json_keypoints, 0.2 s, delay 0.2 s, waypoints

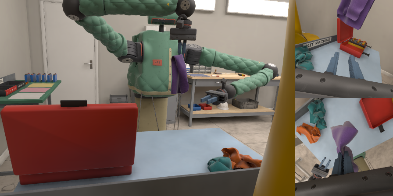R 692 -83 468, 0 0 -100, -30 -95 0, 3. L 612 101 245, 45 -88 -13, -89 -45 -1, 26. Base. Camera 1623 -450 504, -95 23 -22, 22 97 4
{"right": {"points": [692.6, -82.9, 587.7, 695.7, -72.0, 467.6, 688.7, -94.2, 467.7]}, "left": {"points": [558.2, 207.3, 260.6, 591.6, 90.8, 245.0, 632.9, 111.8, 245.3]}, "base": [0.0, 0.0, 0.000]}

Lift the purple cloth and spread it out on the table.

{"right": {"points": [694.9, -82.0, 588.0, 699.2, -72.3, 468.0, 690.6, -92.6, 468.1]}, "left": {"points": [565.3, 196.9, 273.9, 596.4, 80.0, 256.8, 638.1, 100.2, 257.1]}}
